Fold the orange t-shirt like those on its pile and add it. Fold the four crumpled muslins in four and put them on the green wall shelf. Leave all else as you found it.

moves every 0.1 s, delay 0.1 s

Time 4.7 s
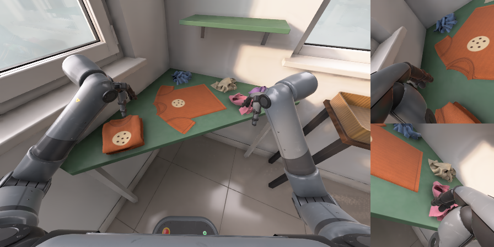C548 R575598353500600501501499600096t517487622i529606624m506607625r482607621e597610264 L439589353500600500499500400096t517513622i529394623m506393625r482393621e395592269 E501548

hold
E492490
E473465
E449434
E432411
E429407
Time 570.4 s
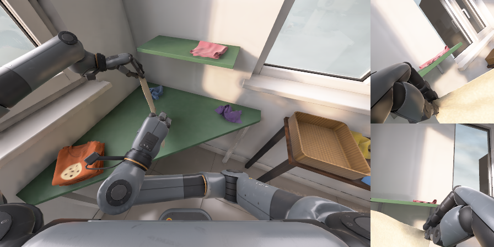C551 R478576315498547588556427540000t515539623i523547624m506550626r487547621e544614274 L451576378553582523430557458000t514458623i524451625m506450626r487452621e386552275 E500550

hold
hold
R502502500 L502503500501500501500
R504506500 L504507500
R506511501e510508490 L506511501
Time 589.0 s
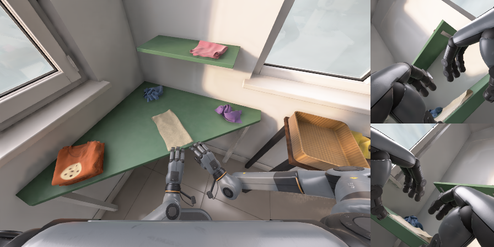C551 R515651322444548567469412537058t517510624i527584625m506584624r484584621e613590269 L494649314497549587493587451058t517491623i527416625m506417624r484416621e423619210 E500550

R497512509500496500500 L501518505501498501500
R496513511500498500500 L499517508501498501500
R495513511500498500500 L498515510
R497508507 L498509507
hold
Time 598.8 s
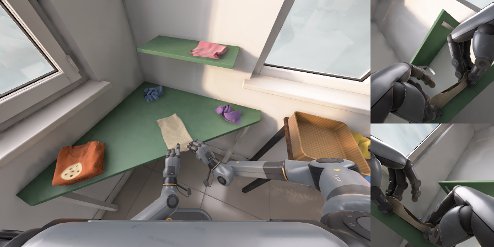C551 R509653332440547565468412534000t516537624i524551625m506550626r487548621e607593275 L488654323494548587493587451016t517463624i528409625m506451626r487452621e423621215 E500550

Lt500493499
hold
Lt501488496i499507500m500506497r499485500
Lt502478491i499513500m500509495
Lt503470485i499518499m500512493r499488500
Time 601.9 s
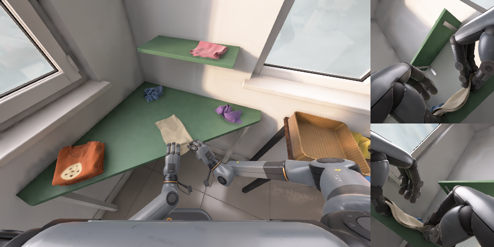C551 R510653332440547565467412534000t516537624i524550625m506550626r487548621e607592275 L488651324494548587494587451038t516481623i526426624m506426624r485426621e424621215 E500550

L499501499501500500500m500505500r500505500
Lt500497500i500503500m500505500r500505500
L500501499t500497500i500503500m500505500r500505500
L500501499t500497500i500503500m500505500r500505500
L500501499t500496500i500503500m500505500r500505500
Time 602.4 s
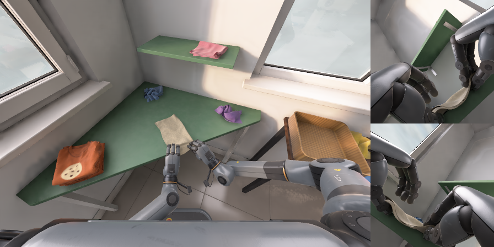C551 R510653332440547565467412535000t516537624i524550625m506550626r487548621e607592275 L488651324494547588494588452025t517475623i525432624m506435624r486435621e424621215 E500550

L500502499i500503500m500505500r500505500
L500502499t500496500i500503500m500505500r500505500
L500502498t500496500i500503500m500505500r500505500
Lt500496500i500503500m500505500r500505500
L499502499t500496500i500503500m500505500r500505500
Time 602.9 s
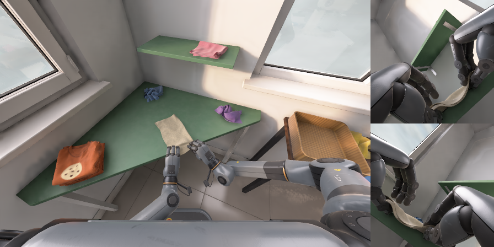C551 R510653332440547565467412535000t516537624i524550625m506550626r487548621e607592275 L488652323494548588494588452013t517469623i525436624m506442625r486442621e424621214 E500550

L499502499t500496500i500503500m500505500r500505500
Lt500496500i500504500m500505500r500505500
Lt500496500m500505500r500506500
Lt500496500i500504500m500505500
Lt500496500i500504500m500504500
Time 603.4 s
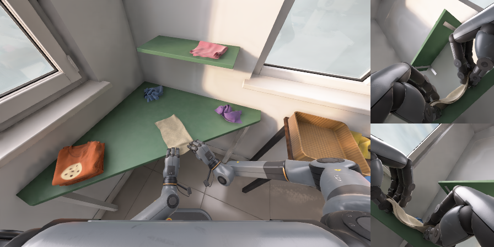C551 R510653332440547565467412534000t516537624i524550625m506550626r487548621e607592275 L488653323494547588494588452002t517464623i525441624m506450625r487450621e424621214 E500550

Lt500495500i500504500
Lt500494500i500504500
Lt500493499i500504500
Lt500493499i500505500
Lt500497499i499505500
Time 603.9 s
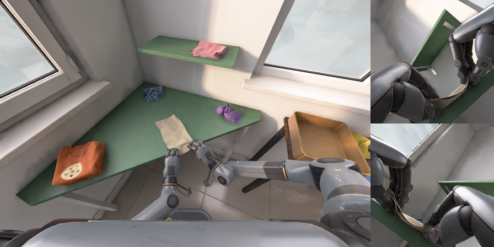C551 R510653332440547565467412534000t516537624i524550625m506550626r487548621e607592275 L488653323494548588494588452000t517462625i524446625m506450626r487452621e424621214 E500550

Li499506499
Lt501489497i500505498m500505498
Lt502480493i499508496m500507496
Lt502477492i499509496m500507496
Lt502479493i499508496m500506496
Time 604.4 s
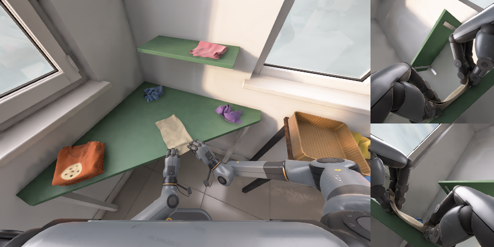C551 R510653332440547565467412534000t516537624i524550625m506550626r487548621e607592275 L488653323494547588494588452000t516463625i524449625m506451626r487452621e424621214 E500550

hold
R501500499 L500500499
R501498499 L501499498m500506497
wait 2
Lt502478493
Li499509496
Lt503477492m500507496
Lt503476492i499510496
Li499511496
Lt503475491
Lt503475491i499512495m500508496
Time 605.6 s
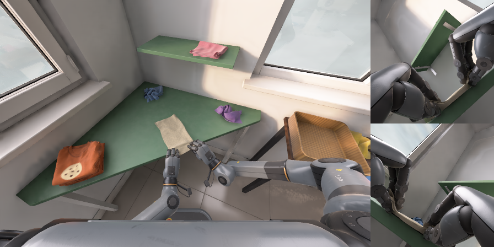C551 R510652332440548565467412535000t516538624i524550625m506549626r487548621e608592275 L488652322494547588494588452000t516461625i524448625m506450626r487452621e424620214 E500550

Lt503475491
R500499500 L500498500t503474490i499514494
R500494500e500493501 L500493500m500509495e497494501
R500486500e500486501 L499487500t503474490e497486502
R500480500e500480500 L500481500i499515494e499480500
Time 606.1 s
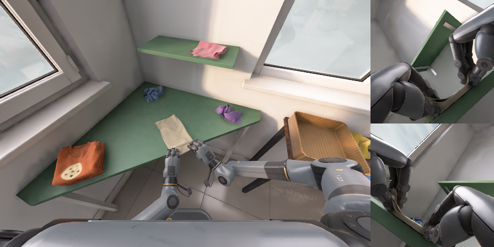C551 R510652332440548565467412535000t516538624i524550625m506549626r487548621e608590275 L488652322494547588494588452000t516460625i524447626m506449626r487452621e423619214 E500550

R500475499e502477500 L500475500t504473489m500510495e500478498
R500474499e503476500 L500473500i499516494e499478498
R500477500e501478500 L500478500t504472489e499479499
R499480501e500480500 L500480500e500479500
R499479500e500479500 L500479500t504471488i499516493e500479499
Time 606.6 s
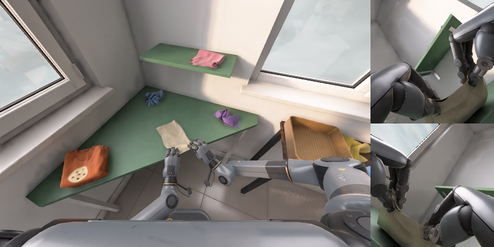C551 R510650332440548565467412535000t516538624i524550625m506549626r487548621e608589275 L488651322494548588494588452000t516460625i524447626m506449626r487452621e423619214 E500550

R500480500e500479500 L500479500e499479500
R500479500e500479500 L500479500e499479500
R500480500e500480500 L500480500t504470488i499517493e500479500
R500480500e500479500 L500480500t504470487m500511494e500479499
R500481500e500480500 L500481500i499518492e500479500
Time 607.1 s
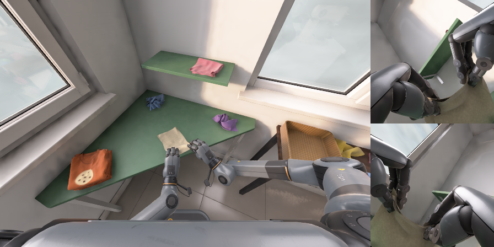C551 R510651332440548565467412535000t516538624i524550625m506549626r487548621e608590275 L488650322494548588494588452000t516460625i524446626m506449626r487452621e423619214 E500550

R500485500e498482500 L500485500t504470487e500480502
R500492500e498489500 L500492500t504469486e500486502
Li498519492m500512494
Lt505468486
Lt505468485
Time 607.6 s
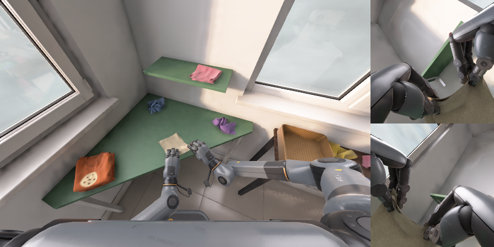C551 R510653332440548565467412535000t516538624i524550625m506549626r487548621e607592275 L488653322494548588494588452000t516459625i524446626m506449626r487452621e423621214 E500550

Lt505467485i498520492
L500499499i498520491
R502497500499500499500 L501497500498500500500
R504494502496500498500 L504495502496500499500t505466484m500512493
R507490503493500497500 L507491503494500497500
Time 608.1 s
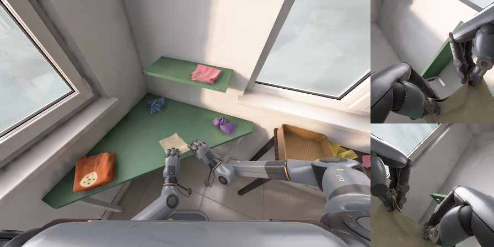C551 R511651332441550563466414537000t516538624i524550625m506549626r487548621e609590275 L489652323494550586495586450000t516459625i524447626m506449626r487452621e424620213 E500550

R510486504491500496500 L510487504491500496500
R513482505489499495500 L512483505488500496500
R514478505488499495500 L513480505487500495500
R514476505487500495500 L513477504487501494500
R513475505487500495500 L512476504488501495500
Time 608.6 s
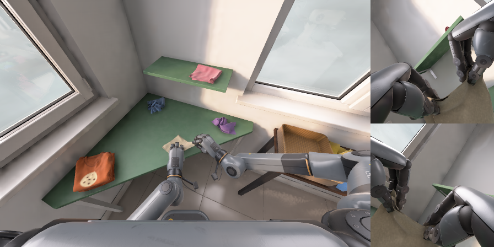C551 R517642335446567551459426554000t516538624i524550625m506549626r487548621e618575273 L495643325500567574502574433000t516459625i524446626m506449626r487452621e431621209 E500550

R511475504489500495500 L511475503489500495500
R510475503490500495500 L510476503489500496500
R509474502490499496500 L509475502490500496500
R508474501491499496500 L508474500491501496500
R507474500492500496500 L507474499491500496500
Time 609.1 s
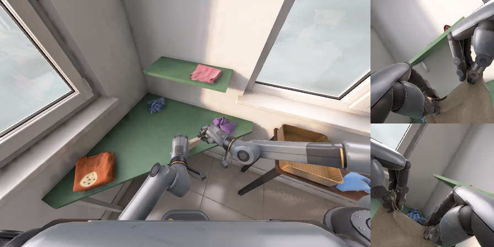C551 R523629335453580536453442567000t516538624i524550625m506549626r487548621e624559268 L501630325506580560507559420000t516459625i524446626m506449626r487452621e436624214 E500550

R506473499492500497500 L506473499492500497500e509506518
R505473498493500497500 L506474498493500497500e504505523
R504476498495500498500 L504476498494500498500e499504526
R503481498496500498500 L503481498496500499500e498503523
R502486499 L502486498497500499500e498502518
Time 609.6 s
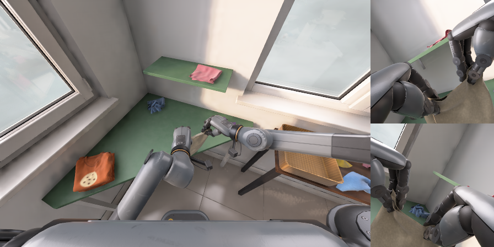C551 R526616334457586527450453573000t516538624i524550625m506549626r487548621e626547263 L504617324510586550510549414000t516459625i524446626m506448626r487452621e438626226 E500550

R501492499499500500500 L501491499e499501511
hold
L500499500
hold
hold
